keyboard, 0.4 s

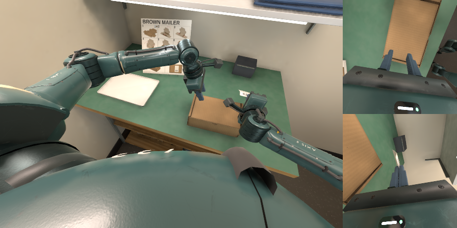R 312 402 379, 38 31 87, 13 -95 28, 0. L 131 420 421, 39 92 6, -25 16 -95, 37. Base. Head 24 53. Camera 568, 0 80 60, 100 0 0

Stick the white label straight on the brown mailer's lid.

R> a95 f2 s18 q6 L> a9 f6 w20 k7 e2 l2
